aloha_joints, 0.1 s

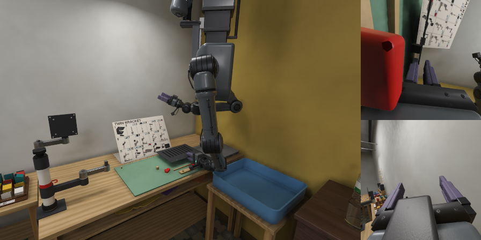R joints -44 20 -10 138 19 20 3, 376 -237 1212, 92 8 39, 6 -100 6, 94. L joints -10 5 -95 54 63 25 -61, 140 -120 813, 74 -67 -9, 6 -6 100, 18. Torso joints 642. Base. Camera -27 1059 1394, 19 -95 -26, -98 -20 2
[-0.171, 0.084, -1.665, 0.937, 1.095, 0.440, -1.065, 0.19, -0.760, 0.346, -0.177, 2.407, 0.328, 0.342, 0.052, 1.00, 0.642, 0.000, 0.000, 0.000]

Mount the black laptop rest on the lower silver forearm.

[-0.171, 0.084, -1.665, 0.937, 1.096, 0.440, -1.066, 0.00, -0.760, 0.346, -0.177, 2.407, 0.328, 0.342, 0.052, 1.00, 0.642, 0.000, 0.000, 0.000]
